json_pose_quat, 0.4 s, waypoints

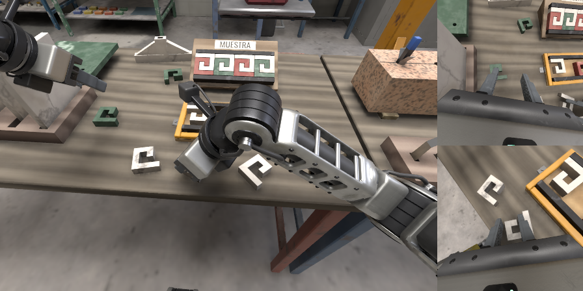R 363 85 38, 26 51 -82, 89 -46 0, 33. L 471 297 134, 60 -16 -79, -26 -97 0, 48. Base. Camera 117 6 379, 64 5 -76, 7 -100 0
{"right": {"position": [0.363, 0.085, 0.038], "rotation": [0.156, -0.815, -0.496, -0.257], "gripper": 0.033}, "left": {"position": [0.471, 0.297, 0.134], "rotation": [0.044, 0.937, -0.123, 0.325], "gripper": 0.048}, "base": [0.000, 0.000, 0.000]}

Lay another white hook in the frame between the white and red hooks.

{"right": {"position": [0.363, 0.086, 0.028], "rotation": [0.156, -0.814, -0.496, -0.258]}, "left": {"position": [0.471, 0.296, 0.135], "rotation": [0.044, 0.938, -0.123, 0.322]}}
